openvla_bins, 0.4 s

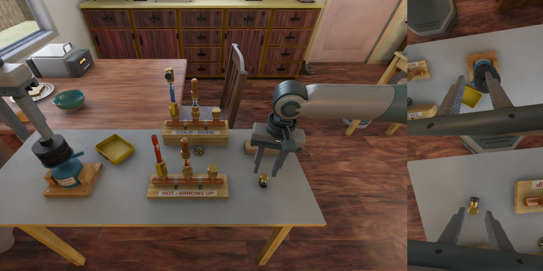R 193 109 630, 0 73 68, -97 -17 17, 45. L -410 -5 487, 0 73 68, -100 0 0, 45. Base. Head 0 43. Camera 589, 0 -73 -69

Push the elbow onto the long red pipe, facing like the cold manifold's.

128 129 130 128 128 128 89 128 128 128 128 128 128 90 128 128 128 128 128
